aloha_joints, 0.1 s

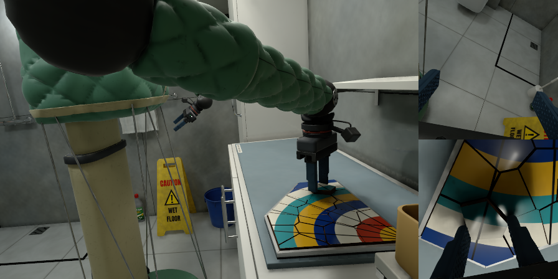R joints 60 55 -87 112 -115 77 -82, 650 -265 47, 0 0 -100, -63 -78 0, 44. L joints 7 97 -72 141 91 -77 63, 64 433 122, -82 -14 -55, -29 94 20, 110. Torso joints 858. Camera 515 -877 305, -20 96 -20, 98 18 -11
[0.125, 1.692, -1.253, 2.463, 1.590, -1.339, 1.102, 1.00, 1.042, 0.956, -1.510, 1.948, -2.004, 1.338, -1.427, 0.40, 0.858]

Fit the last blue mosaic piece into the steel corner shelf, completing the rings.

[0.125, 1.692, -1.253, 2.463, 1.590, -1.338, 1.102, 1.00, 1.037, 0.954, -1.512, 1.943, -2.008, 1.332, -1.428, 0.33, 0.858]
